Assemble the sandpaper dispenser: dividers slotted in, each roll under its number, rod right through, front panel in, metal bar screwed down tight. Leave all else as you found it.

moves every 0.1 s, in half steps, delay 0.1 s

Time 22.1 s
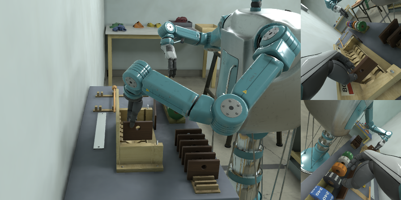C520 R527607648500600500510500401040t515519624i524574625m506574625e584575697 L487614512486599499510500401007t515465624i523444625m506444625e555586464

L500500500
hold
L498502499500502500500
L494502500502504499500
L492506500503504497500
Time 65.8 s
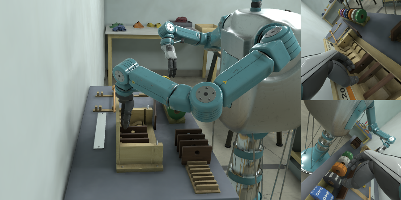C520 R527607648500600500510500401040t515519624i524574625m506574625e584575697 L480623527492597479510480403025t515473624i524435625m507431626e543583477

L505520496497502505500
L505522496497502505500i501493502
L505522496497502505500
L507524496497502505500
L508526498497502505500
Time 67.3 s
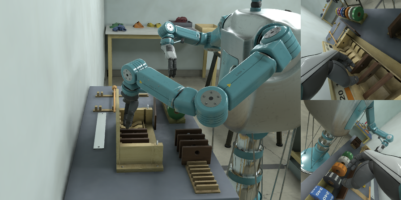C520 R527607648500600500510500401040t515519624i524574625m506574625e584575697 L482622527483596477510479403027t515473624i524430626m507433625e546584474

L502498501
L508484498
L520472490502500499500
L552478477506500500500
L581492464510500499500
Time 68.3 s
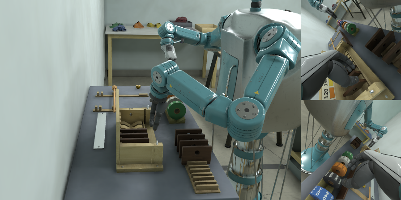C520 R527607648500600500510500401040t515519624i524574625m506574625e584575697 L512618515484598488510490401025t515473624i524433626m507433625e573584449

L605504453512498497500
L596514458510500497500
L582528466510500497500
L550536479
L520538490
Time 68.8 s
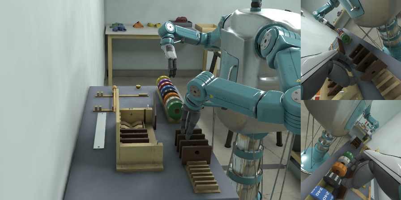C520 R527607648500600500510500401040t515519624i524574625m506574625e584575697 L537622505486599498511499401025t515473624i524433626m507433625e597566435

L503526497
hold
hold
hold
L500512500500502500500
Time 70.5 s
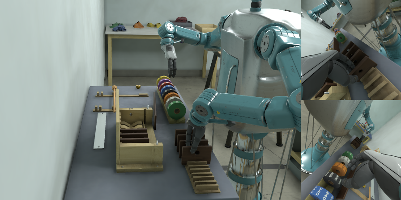C520 R527607648500600500510500401040t515519624i524574625m506574625e584575697 L538632505486599498509500400016t515470624i524440626m507439625e598570437

Lt500497500i500506500m500505500
Lt500496500i500507499m500505500
Lt500501500i499501499m500505500
Lt500499500i499502499m500501500
Lt501492498i498505499m499502499
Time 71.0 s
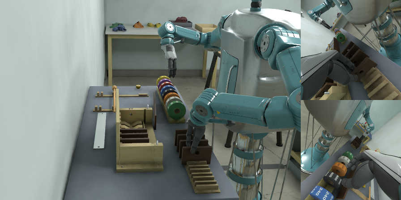C520 R527607648500600500510500401040t515519624i524574625m506574625e584575697 L538632505486599498509500400010t515469625i524445626m507445626e598570437

Lt501485496i499507498m499504497
Lt502482494i498509497m499506496
hold
Lt501483495i498510497m500507497
Li498510496
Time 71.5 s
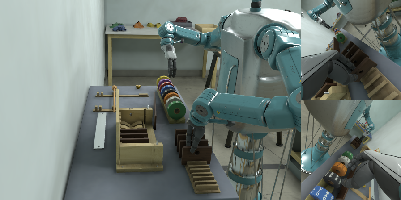C520 R527607648500600500510500401040t515519624i524574625m506574625e584575697 L538632505486599498509500400007t515467624i524445626m506445625e598570437

hold
hold
L500482500
L500462500
L498438501
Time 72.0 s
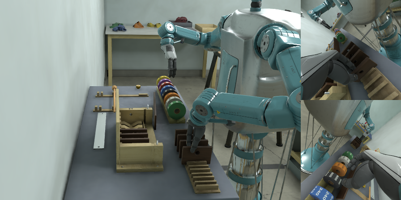C520 R527607648500600500510500401040t515519624i524574625m506574625e584575697 L538629505486599498509500400007t515467625i524446626m507445625e598568436

L498424501
L496416501
L490420507
L464442527e452542516
L437470547
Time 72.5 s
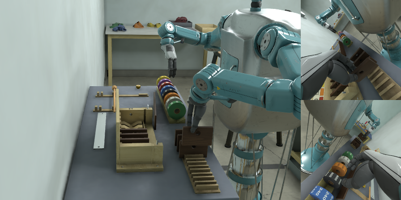C520 R527607648500600500510500401040t515519624i524574625m506574625e584575697 L536610506486599498509499400007t515467625i524446626m507445625e593566436

L419488559
L414498562
L416502564
L416502562
L416502562
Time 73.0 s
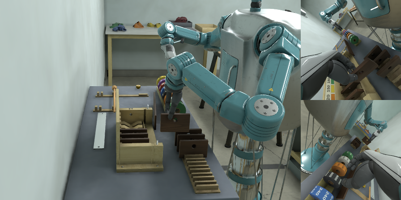C520 R527607648500600500510500401040t515519624i524574625m506574625e584575697 L515608521487599498509500400007t515467625i524446626m507445625e566583453

L416502562
L416502562
L417502559
L421510552
L431520543
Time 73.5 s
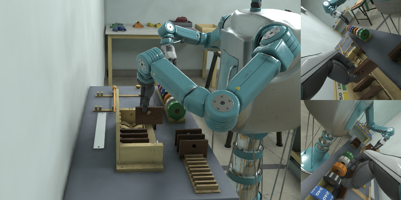C520 R527607648500600500510500401040t515519624i524574625m506574625e584575697 L492608537487599498509499400007t515467625i524446626m507445625e547584472

L451526524
L471528508
L485518500
L496506499501498502500
hold
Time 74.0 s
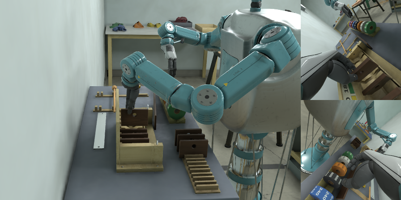C520 R527607648500600500510500401040t515519624i524574625m506574625e584575697 L483614542487599498510500400007t515467625i524446626m507445625e543584478

Lt503483494i498509497
hold
hold
L498502501498496501500
L495504504496494499500
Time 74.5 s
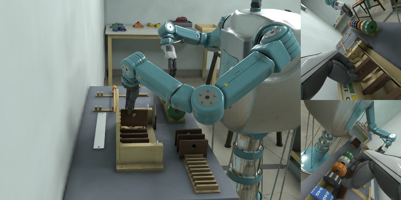C520 R527607648500600500510500401040t515519624i524574625m506574625e584575697 L483614542486599498511500401007t515467624i525446626m507445625e543584477

L495504504496494499500
L497504503496494499500
L498508501
L498510501
L498514501
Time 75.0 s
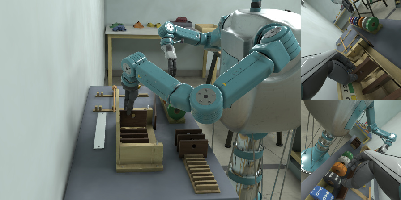C520 R527607648500600500510500401040t515519624i524574625m506574625e584575697 L482615542487599494515496401007t515467624i525446626m507445625e543584479

L498514501
L499514498
L499516496
L497514497
hold
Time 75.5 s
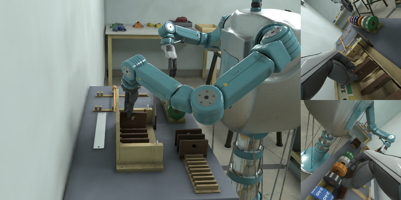C520 R527607648500600500510500401040t515519624i524574625m506574625e584575697 L482617543486599495515497401007t516467624i525446626m507445625e543585479

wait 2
Lt501491498i498505499m499504499
Lt501500500i500501500m500501500
Lt500501500i500499500m500499500
Lt500501500i500498500m500498500
Lt500501500i500497500m500497500
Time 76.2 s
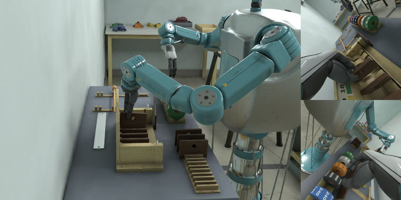C520 R527607648500600500510500401040t515519624i524574625m506574625e584575697 L481618542487599494515496401010t516469625i525445626m507444625e543585479

Lt500502500i500497500m500497500
Lt499508500i500489499m500490500
Lt499506500i499490499
Lt499502500m500494500
Lt500498500i499497500
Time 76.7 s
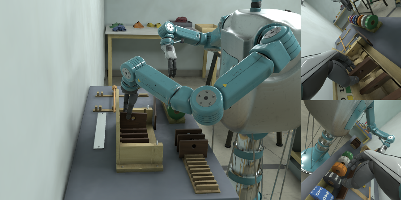C520 R527607648500600500510500401040t515519624i524574625m506574625e584575697 L481618542487599494515496401027t515475625i524434625m507434625e543585479

hold
hold
Li500501500
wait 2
L500484500
L499468498
L499464496497500497500
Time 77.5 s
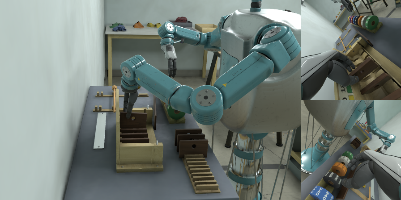C520 R527607648500600500510500401040t515519624i524574625m506574625e584575697 L481615542487599494515496401024t515473625i524434626m507434625e543584479

L498472492493502491500
L495484491490502488500
L495492489488502489500
L495496489488504489500
L496498487488504487500
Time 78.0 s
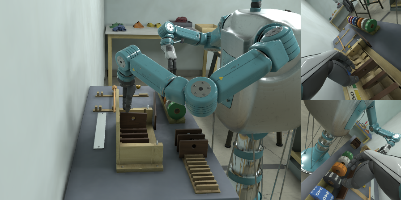C520 R527607648500600500510500401040t515519624i524574625m506574625e584575697 L481611539496599486512487402024t515473625i524434626m507434625e538578482

L497500488488502489500
L495504491491502492500
L496514495495502495500
L499520498
L500522500499500502500
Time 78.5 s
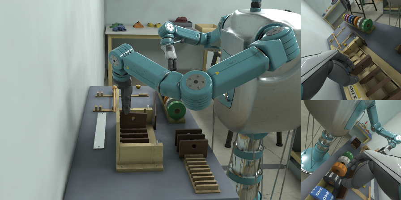C520 R527607648500600500510500401040t515519624i524574625m506574625e584575697 L480612537502598480509480402022t515473625i524436625m507436625e536576485

L499528498i500498500m499498501
L497532497499500504500m499497501
L496532495i500496501m499496502
L497532497499500502500i500495501m500495502
L497532497499500502500m500494502
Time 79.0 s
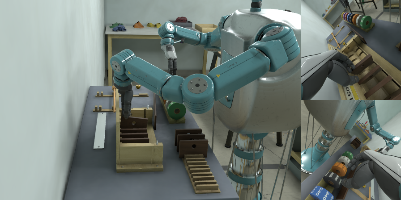C520 R527607648500600500510500401040t515519624i524574625m506574625e584575697 L480618537499598480510480402022t515473625i524435625m506437624e537578484

L497532497499500502500
L499528498499500502500i500496501m501494502
hold
hold
L501510498i501496502
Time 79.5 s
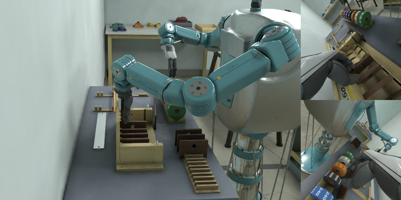C520 R527607648500600500510500401040t515519624i524574625m506574625e584575697 L479621537497598480510480402025t515473625i523434625m507432626e538580484

Lm500499501
hold
Li501496501m500502500
L502510499498500501500m500503499
L504512499497502503500
L504516499498502507500i502495500
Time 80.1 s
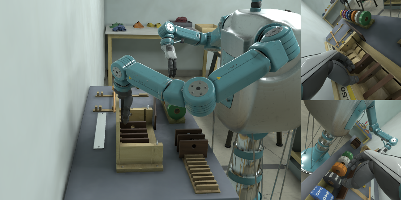C520 R527607648500600500510500401040t515519624i524574625m506574625e584575697 L479622537496598479510480403025t515473625i523434626m507433626e538580484

L505518496498502507500
L505518496498502507500
L505518496498502507500
L504516499
L503518497497500505500
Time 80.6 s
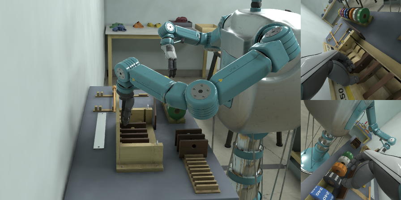C520 R527607648500600500510500401040t515519624i524574625m506574625e584575697 L479623537489597479510480402025t515473625i524434625m507433626e540582482

L505520496498502507500i501495502
L507520496498502507500
L507522496497502505500
L509528495497500503500
L509524495i501493502
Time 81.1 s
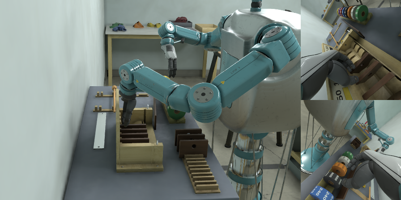C520 R527607648500600500510500401040t515519624i524574625m506574625e584575697 L480625537483596479510481402024t515473625i524436625m507433626e542584480

L507510494
L505498495i502491503
L506488498i502491502
L504486501
L501490502i500500499
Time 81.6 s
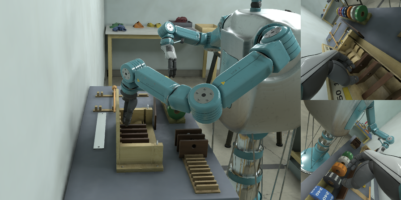C520 R527607648500600500510500401040t515519624i524574625m506574625e584575697 L481623537484596478510479403027t515473625i525428627m507433626e542583479

L498496501i499505499
Li499506499
Li499504499
L502498499
L508484498
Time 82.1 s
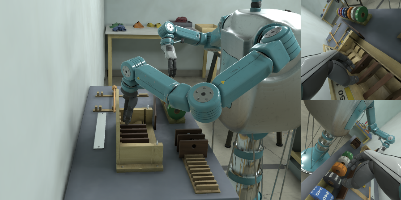C520 R527607648500600500510500401040t515519624i524574625m506574625e584575697 L481622537483596478510479403025t515473625i524433626m507433626e542583480

L521472492502500501500
L550476479506500500500
L582492466510500497500
L601500459512500497500
L606500457512500497500
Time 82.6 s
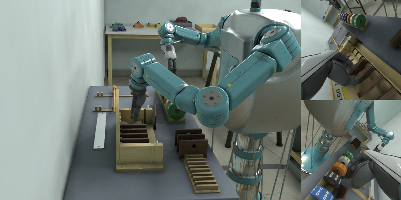C520 R527607648500600500510500401040t515519624i524574625m506574625e584575697 L494618532483597483510484402025t515473625i524434625m507433626e552586466

L606500457512500497500e587498419
L606502457512500497500
L606502457513500496500
L605504460513500496500
L595514462510500497500
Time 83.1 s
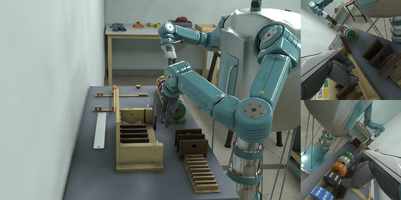C520 R527607648500600500510500401040t515519624i524574625m506574625e584575697 L522618521485599494510495401025t515473625i524434625m507433626e578582446

L580528467508500498500
L550538479506500498500
L521538492
L504524499
L500508500
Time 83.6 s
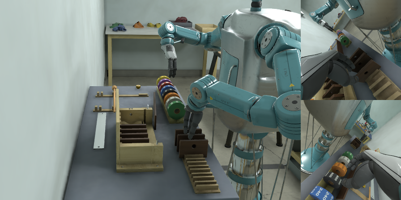C520 R527607648500600500510500401040t515519624i524574625m506574625e584575697 L537626516486599499510500400025t515473625i524434625m507433626e591575440

hold
hold
hold
L498514501
L496526501
L498530501
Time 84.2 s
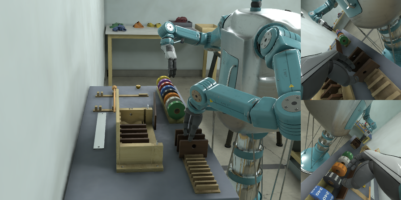C520 R527607648500600500510500401040t515519624i524574625m506574625e584575697 L536628516486599499510500400025t515473625i524434625m507433626e591577440

L500524500
L500514500
hold
hold
hold
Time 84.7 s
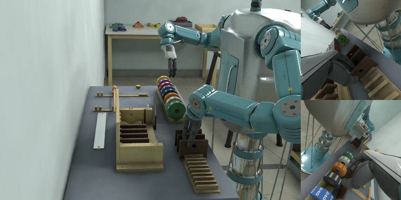C520 R527607648500600500510500401040t515519624i524574625m506574625e584575697 L536632516486599499510500400025t515473625i524434625m507433626e591578441

Lt500494500i500505500m500506500
hold
Li500505500m500506500
Lt500494500i500505500m500506500
Lt500495500i500505500m500506500
Lt500495500i500506500m500506500
